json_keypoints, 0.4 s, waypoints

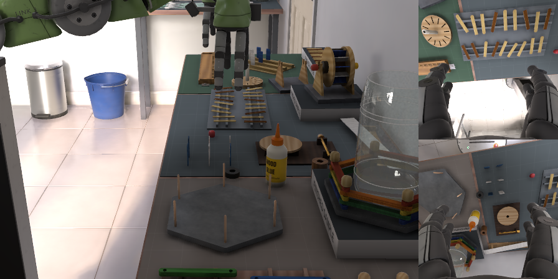R 457 51 208, 0 0 -100, 0 100 0, 126, tips 18 -74 147, 18 74 147, -18 74 147, -18 -74 147. L 371 478 186, 0 0 -100, 0 -100 0, 126, tips 18 74 147, 18 -74 147, -18 -74 147, -18 74 147. Base. Camera 555 -989 503, -13 91 -39, 99 13 -1
{"right": {"points": [457.0, 50.8, 327.7, 456.6, -22.5, 207.9, 456.6, 123.6, 207.6], "thumb": [18.4, -73.8, 146.7], "index": [18.4, 73.6, 146.7], "middle": [-18.4, 73.6, 146.7], "ring": [-18.4, -73.6, 146.7]}, "left": {"points": [371.7, 477.6, 306.5, 371.4, 404.6, 186.5, 371.5, 550.7, 186.5], "thumb": [18.4, 74.0, 146.6], "index": [18.4, -74.1, 146.5], "middle": [-18.4, -74.1, 146.5], "ring": [-18.4, 74.1, 146.5]}, "base": [0.0, 0.0, 0.000]}

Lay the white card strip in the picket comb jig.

{"right": {"points": [456.6, 50.9, 328.0, 456.4, -22.3, 208.1, 456.5, 123.8, 207.9]}, "left": {"points": [370.9, 477.7, 306.5, 370.9, 404.8, 186.4, 370.9, 550.9, 186.6]}, "base": [7.6, 13.2, -0.234]}
